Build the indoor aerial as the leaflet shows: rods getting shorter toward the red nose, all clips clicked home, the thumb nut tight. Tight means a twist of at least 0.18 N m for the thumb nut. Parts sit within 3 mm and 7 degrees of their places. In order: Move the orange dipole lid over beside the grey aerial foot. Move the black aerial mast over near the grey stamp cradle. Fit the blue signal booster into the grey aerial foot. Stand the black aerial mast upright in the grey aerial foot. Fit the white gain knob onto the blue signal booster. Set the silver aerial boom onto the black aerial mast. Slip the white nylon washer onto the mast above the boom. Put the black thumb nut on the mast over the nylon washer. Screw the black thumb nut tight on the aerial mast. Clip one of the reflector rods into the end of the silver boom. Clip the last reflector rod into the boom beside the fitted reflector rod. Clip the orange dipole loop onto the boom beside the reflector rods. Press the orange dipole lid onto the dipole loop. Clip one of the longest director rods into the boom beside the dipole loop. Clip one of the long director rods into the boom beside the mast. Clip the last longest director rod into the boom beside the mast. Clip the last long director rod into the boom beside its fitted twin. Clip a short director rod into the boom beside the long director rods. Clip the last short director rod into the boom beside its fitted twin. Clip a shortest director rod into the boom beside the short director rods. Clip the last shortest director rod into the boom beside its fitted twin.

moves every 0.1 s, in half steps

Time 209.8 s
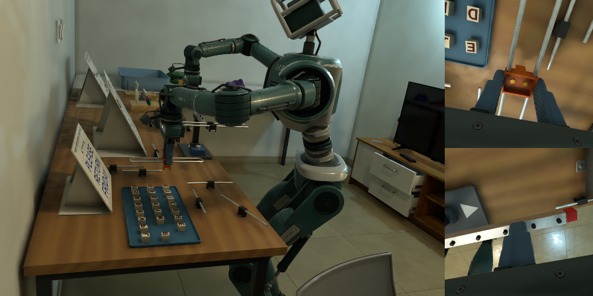C518 R474590674500600500475500597000e534523716 L468614547500600500471500596039e512551486

L508396512498500501500
Re500500500 L510398520e492458509
L514402527499500502500e487456514
L523410541499500504500e485458519
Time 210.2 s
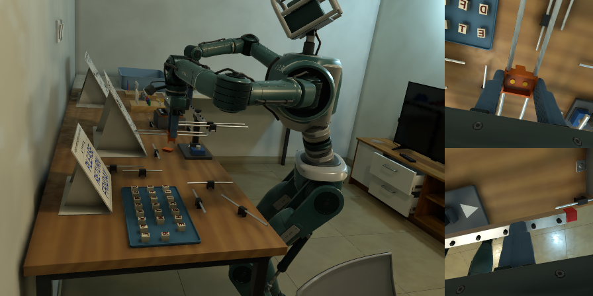C518 R474590674500600500475500597000e534523716 L471589551498600500471500596039e510542487

L531420556500500506500
L539432568498500507500
L543448575498500507500
L548470584498502507500
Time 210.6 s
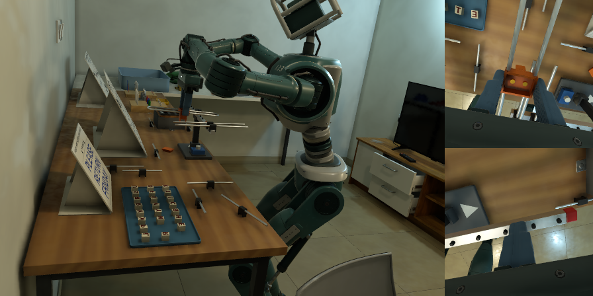C518 R474590674500600500475500597000e535523716 L478575564493600498471500596039e505535495

L549488588498502509500
L552498591498500509500
L552504591498500509500
L551508589498502509500
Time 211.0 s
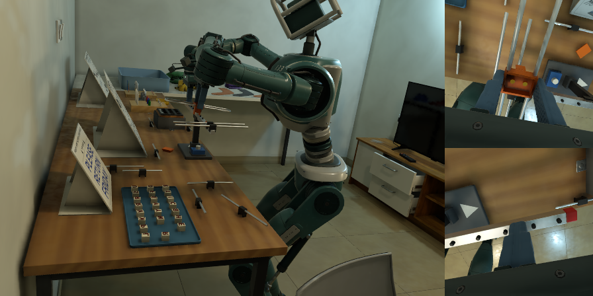C518 R474590674500600500475500597000e535523716 L489574583486599496471500596039e497530511

L549512583498502509500e474478589
L538516564500500506500
L524518541499500504500
L509514518
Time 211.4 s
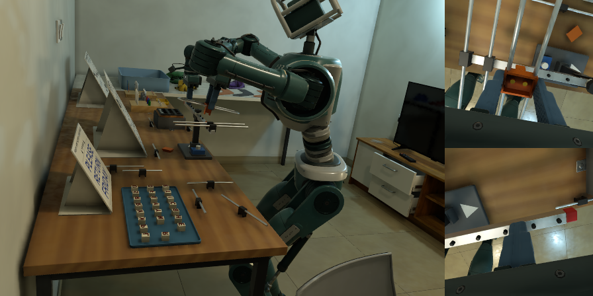C518 R474590674500600500475500597000e534523716 L497577596480598494472500596039e493528526

L504506505
hold
L500500500
L498502501
L498512501498500501500
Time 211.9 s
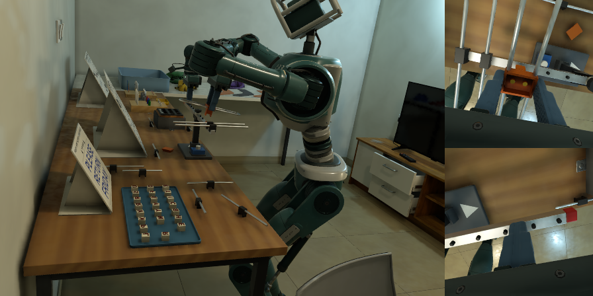C518 R474590674500600500475500597000e534523716 L497578597480598494472500596039e492528527

L498522501496502501500
L500526500
L500524500
L499518498
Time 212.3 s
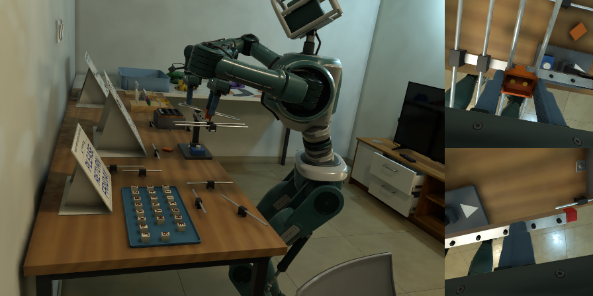C518 R474590674500600500475500597000e534523716 L497582597480598493473501596039e492530528

L499514498
L496508499
L494502500
L493500498501500496500
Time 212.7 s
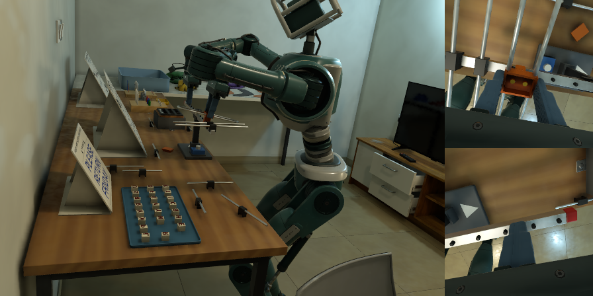C518 R474590674500600500475500597000e534523716 L496584597480598493473501596039e492531528

L493502498503500489500
L493504498504498484500
L493506498505498482500
L496508499505500482500
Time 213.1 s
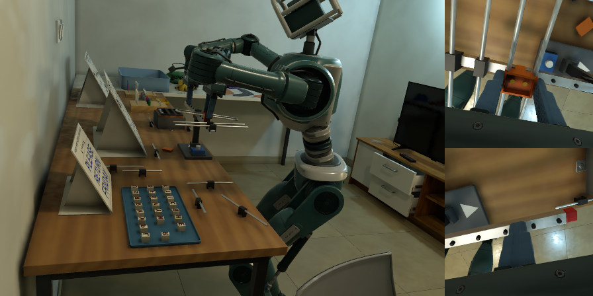C518 R474590674500600500475500597000e534523716 L495585597491599496472502596039e492534525

L496508499505500482500
L498506499503500489500
hold
L500504500500500500500
R498502501
hold
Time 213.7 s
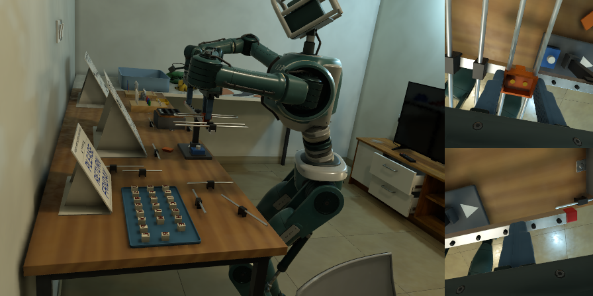C518 R474590674500600500475500597000e534523716 L495586597499600498472501596039e492537523

L500510500
L500516500
R498504501 L500522500
L500528500
L500532500
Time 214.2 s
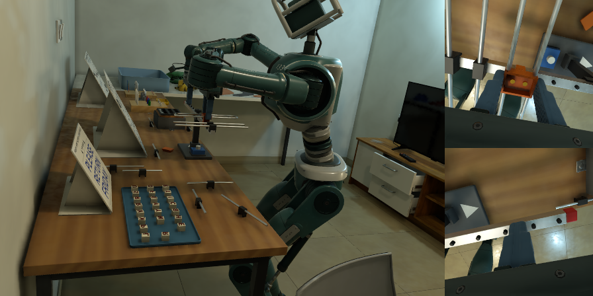C518 R474590674500600500475500597000e534523716 L495586597499600499472501596039e492537523

L500534500
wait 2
L498524501
L498514501
L498508501
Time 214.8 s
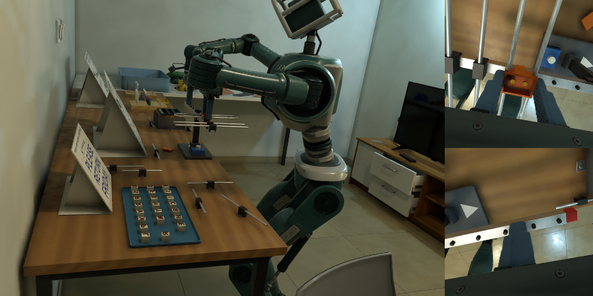C518 R474590674500600500475500597000e534523716 L495586597499600498472502596039e492537523

R498502501 L500502500
hold
hold
L500502500500500500510
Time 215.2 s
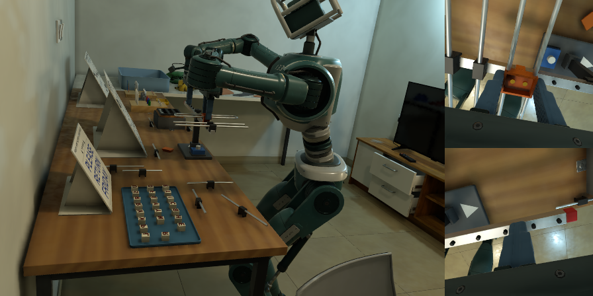C518 R474590674500600500475500597000e534523716 L495586597499600498472502596039e492537523

L498502501500500500509
hold
L500500500
hold
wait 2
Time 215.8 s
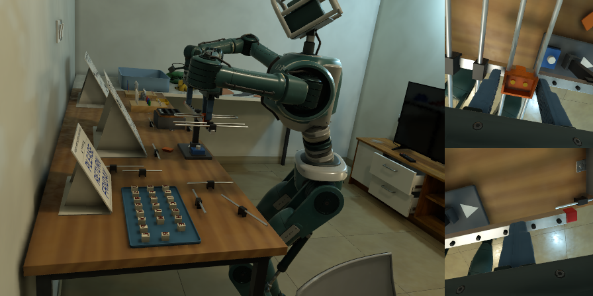C518 R474590674500600500475500597000e534523716 L495586597499600498472502596048e492537523

L498476501
L495454504500496500510
L478456519500484500500
L460476535501470498500
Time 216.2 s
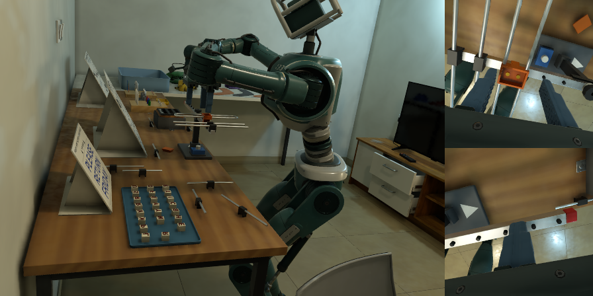C518 R474590674500600500475500597000e534523716 L492579599500600498465501594058e492534525

L448492542501462498500e495486541
L446504545500462500500
L448520544500462500500
L448540544500462500500
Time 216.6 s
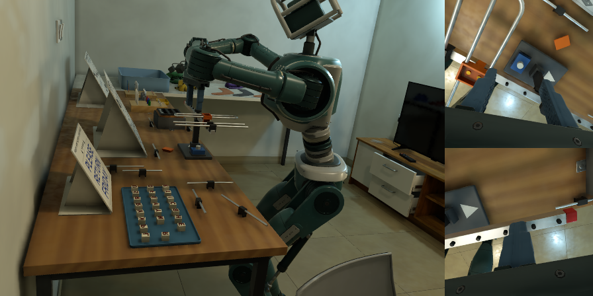C518 R474590674500600500475500597000e534523716 L481581608501600499440502580058e491533534

L446564545500460500500
L447580547502460501500
L446588545502460501500
L446588545501460502500
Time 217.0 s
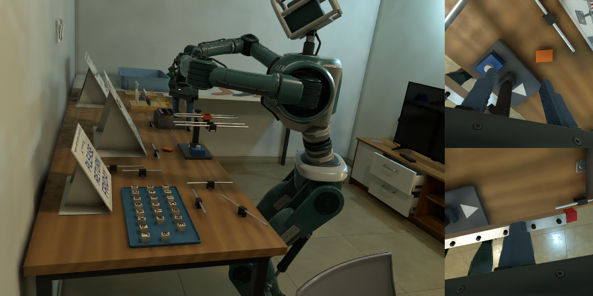C518 R474590674500600500475500597000e534523716 L471595617501600499422501563058e489541544

L447590547500460500500
L448588544500462500500e511544566
L458572535501468502500e512536555
L470552525501478502500e512526540
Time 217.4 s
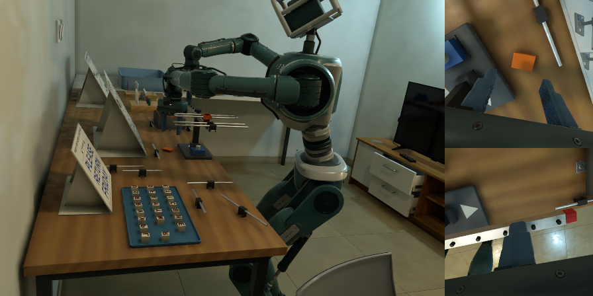C518 R474591674500600500475500597000e534523716 L460613626500600499407501538058e491550558

L484530515502488501500
hold
hold
hold
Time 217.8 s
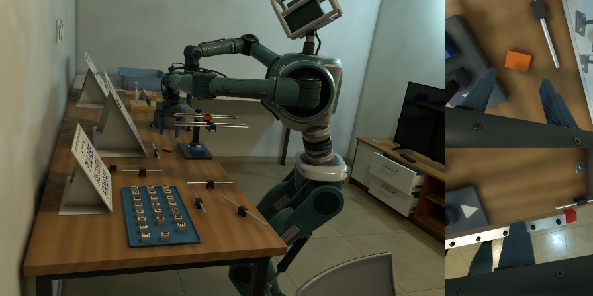C518 R474590674500600500475500597000e534523716 L459615627500600500406500534058e492552561

L500524494
L501548489500502500500
L503560489
L501552496
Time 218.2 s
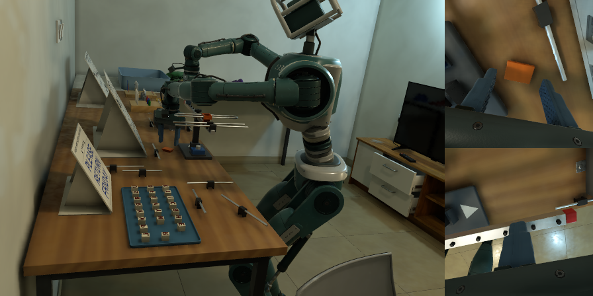C518 R474590674500600500475500597000e534523716 L459624625500600500406500535058e492556560

L499538498
L500522500
L500510500
hold
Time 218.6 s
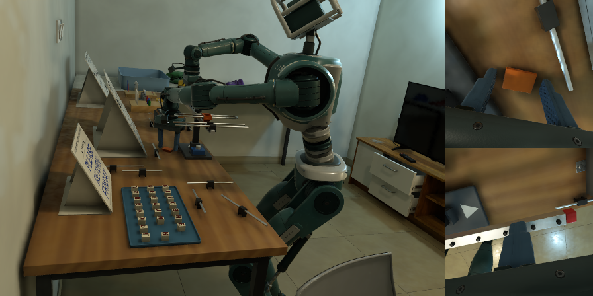C518 R474590674500600500475500597000e534523716 L459629625500600500406500535058e493559560

L500502500
L500500500500500500460
L500500500500500500460
L500500500500500500460
L500500500500500500460
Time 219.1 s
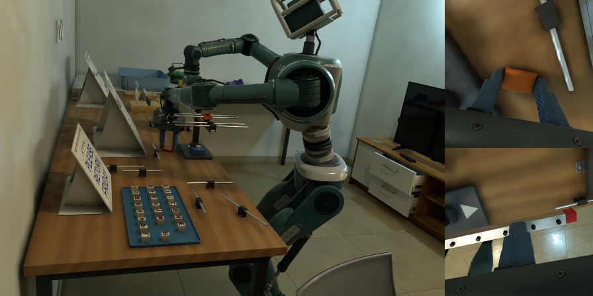C518 R474590674500600500475500597000e534523716 L459629625500600500406500535040e493560560

L500500500500500500460
hold
hold
hold
L502476499
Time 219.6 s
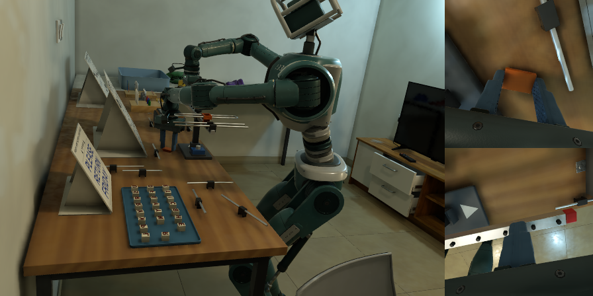C518 R474590674500600500475500597000e534523716 L459629625500600500406500535039e493560560

L507448494500504500500e489464484
L520422482499516502500
L533410471499528504500
L543402462499534504500
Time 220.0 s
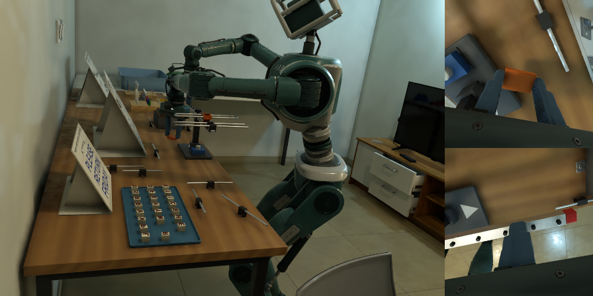C518 R474590674500600500475500597000e534523716 L464612621497600500412498548039e490551553

L548402459497536505500
L550404458497538505500
L550404458497538505500e502444443
L550404456497538505500e506442448
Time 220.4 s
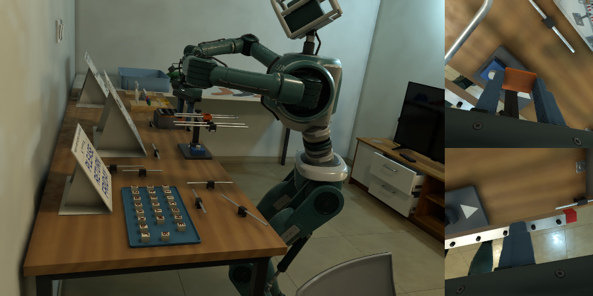C518 R474590674500600500475500597000e534523716 L474592612493600500428495569039e489539540

L548408457498538507500e509444454
L548422459500538506500
L550438458499538504500
L552460458499538504500
